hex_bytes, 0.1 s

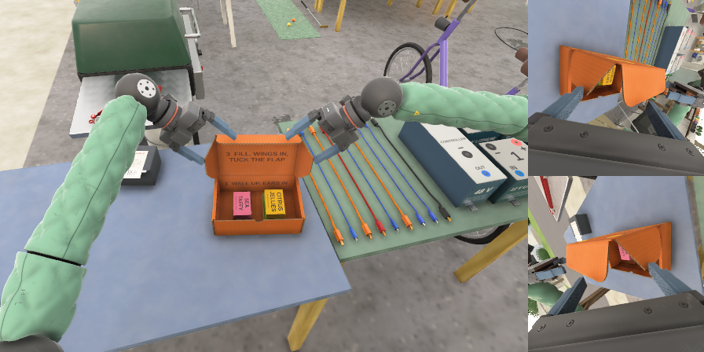R 128 517 560, -71 71 -4, 71 71 4, 110. L -96 517 547, 70 71 4, 71 -70 4, 110. Base. Camera 759, 4 75 66, 100 -5 0

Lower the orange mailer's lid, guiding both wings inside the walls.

8527C685F7FD7FA87400085083C8607F9808778006800800800
